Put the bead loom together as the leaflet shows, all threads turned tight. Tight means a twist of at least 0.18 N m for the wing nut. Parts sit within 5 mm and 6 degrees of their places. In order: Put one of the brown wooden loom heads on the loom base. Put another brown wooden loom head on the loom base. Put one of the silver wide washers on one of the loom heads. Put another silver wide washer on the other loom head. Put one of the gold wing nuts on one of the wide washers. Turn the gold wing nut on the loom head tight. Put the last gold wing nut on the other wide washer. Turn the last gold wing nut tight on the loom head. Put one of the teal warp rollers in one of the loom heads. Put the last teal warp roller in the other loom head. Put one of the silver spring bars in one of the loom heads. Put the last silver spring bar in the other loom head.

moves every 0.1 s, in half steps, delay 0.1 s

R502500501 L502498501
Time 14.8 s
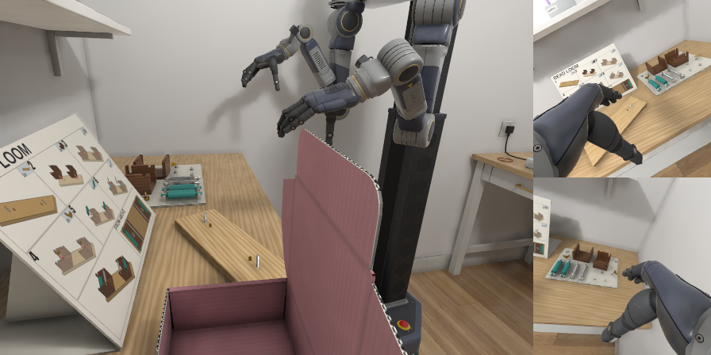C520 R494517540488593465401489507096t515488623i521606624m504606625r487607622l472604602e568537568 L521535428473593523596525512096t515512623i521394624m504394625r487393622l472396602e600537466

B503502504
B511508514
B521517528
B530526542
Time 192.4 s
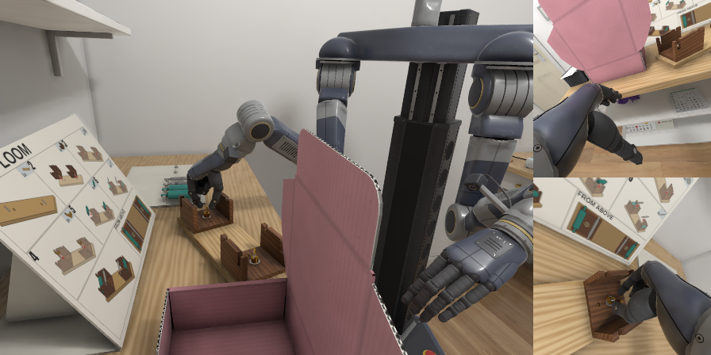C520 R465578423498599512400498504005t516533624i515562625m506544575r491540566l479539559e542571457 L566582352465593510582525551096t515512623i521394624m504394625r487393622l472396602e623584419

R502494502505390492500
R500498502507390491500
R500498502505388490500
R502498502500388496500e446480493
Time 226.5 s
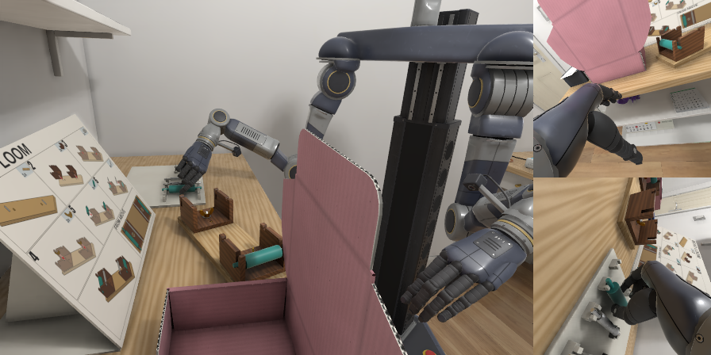C520 R439587470440579486522500403011t515529625i515566625m507543574r490540566l479539559e527580500 L566582352466593510582525551096t515512623i521394624m504394625r487393622l472396602e623584419

Rt500506498i500496499
Rt501514495i502488496m500500498r500500498l500500498
Rt502523493i503482494m500500497r500500497
Rt502523492i503481493m500500497l501500497
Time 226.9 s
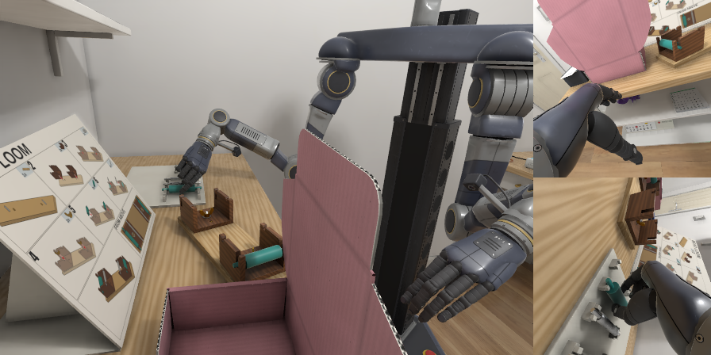C520 R439587470440579486522500403008t515530624i516564625m507543573r490540565l478540558e527580500 L566582352466593510582525551096t515512623i521394624m504394625r487393622l472396602e623584419

Rm500500497r500500497
R502498498t502521493m500500497r500500497l501501498
Ri503481493m500500497r500500497l500500498
Rm500500497r500500497l500500498
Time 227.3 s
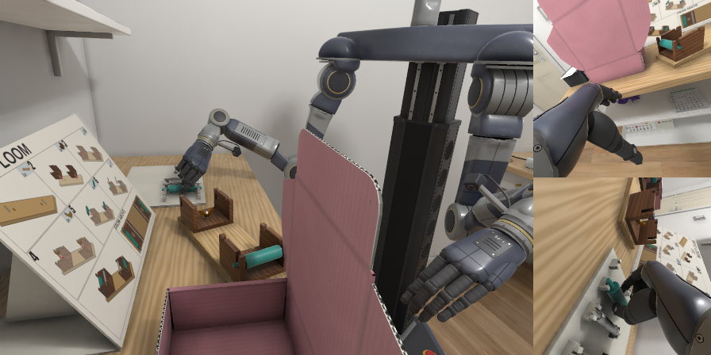C520 R439587470440579486522500402007t515531624i516564625m507543568r490540560l479540554e527580500 L566582352466593510582525551096t515512623i521394624m504394625r487393622l472396602e623584419

hold
R502492498m500500497r500501497l500501498
R502482498
R507468487498498500500m500500497l500501498
R517454468494494497500m500501498r499501499
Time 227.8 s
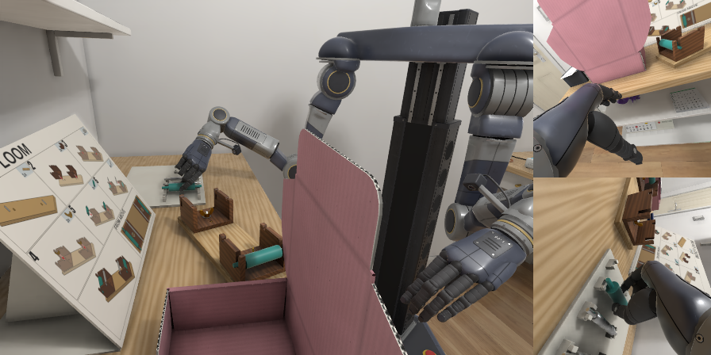C520 R439583469440579485523499403007t515531624i516564625m507543565r490541557l479541552e525580500 L566582352466593510582525551096t515512623i521394624m504394625r487393622l472396602e623584419

R528450447492490497500
R534456425492486497500
R541464410490484497500m500501499r500501499l500501499
R546468406488482497500
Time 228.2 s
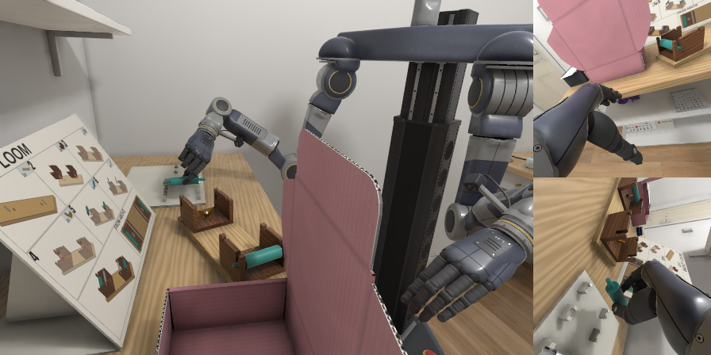C520 R445575455443579477531494405008t515531624i516564625m507544563r490542557l478541551e523579498 L566582352466593510582525551096t515512623i521394624m504394625r487393622l472396602e623584419

R549472411484478494500
R553476419483474492500
R549486435483474492500
R539496456484478494500
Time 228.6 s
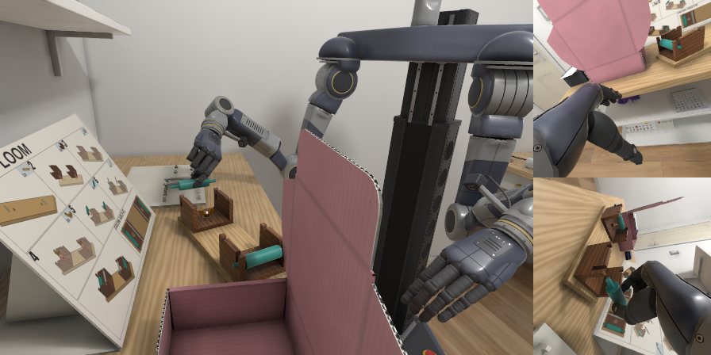C520 R457569435453578459546482413008t515531624i516564625m507545562r490543556l478542551e523579494 L566582352466593510582525551096t515512623i521394624m504394625r487393622l472396602e623584419

R525500476490484495500
hold
R502498500498498500500
hold
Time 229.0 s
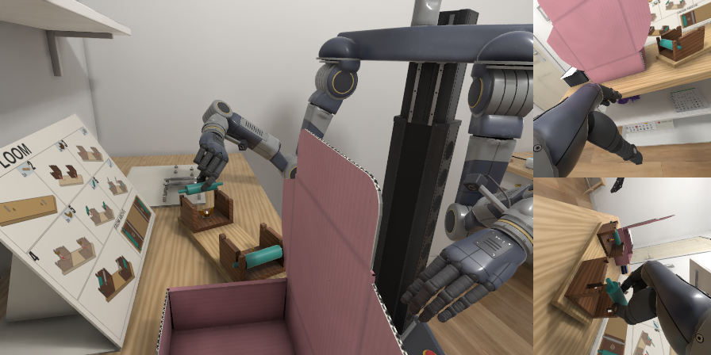C520 R461569430459577450553476419008t515531624i516564625m507545562r490543556l478542551e523579493 L566582352466593510582525551096t515512623i521394624m504394625r487393622l472396602e623584419

R502500502
R502502502
R500504502
R500508504
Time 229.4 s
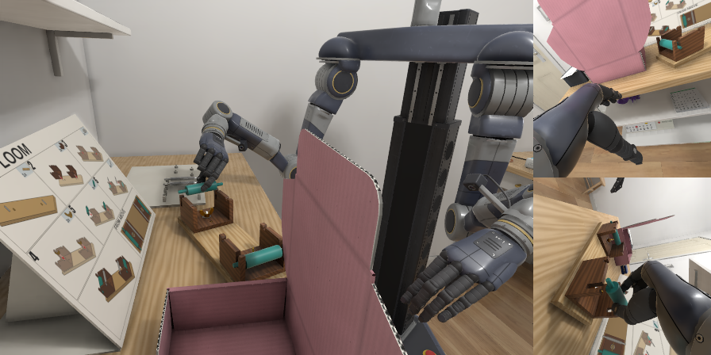C520 R461570430459576450553475419008t515531624i516564625m507545562r490543556l478542551e524579494 L566582352466593510582525551096t515512623i521394624m504394625r487393622l472396602e623584419

R500512504500502502500
R500514504
R502514502
R502516502
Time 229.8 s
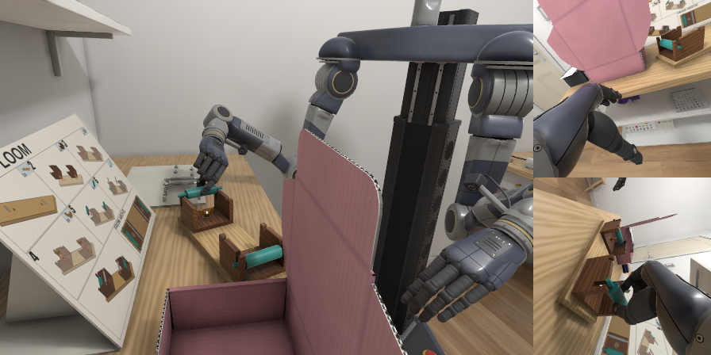C520 R461573431458576450553476419008t515531624i516564625m507545562r490543556l478542551e525580494 L566582352466593510582525551096t515512623i521394624m504394625r487393622l472396602e623584419

R502516500
R502516500
R502516500
R502514502
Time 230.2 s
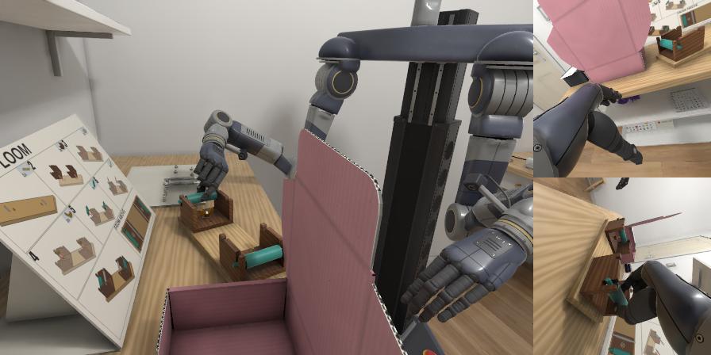C520 R461577431458576450553476419008t515531624i516564625m507545562r490543556l478542551e528581494 L566582352466593510582525551096t515512623i521394624m504394625r487393622l472396602e623584419

R502508502
R500504502
hold
hold
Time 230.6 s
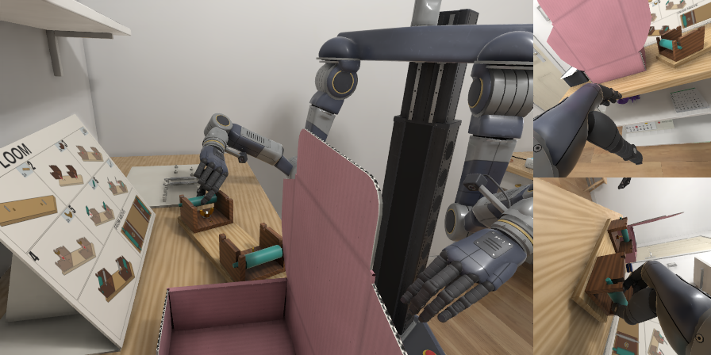C520 R460579431458576450553476419008t515531624i516564625m507545562r490543556l478542551e528581495 L566582352466593510582525551096t515512623i521394624m504394625r487393622l472396602e623584419

R502498500
hold
Rt501511497i501490497
Rt500501500i500500501
Rt500498500i500501500
Rt500497500i500502500
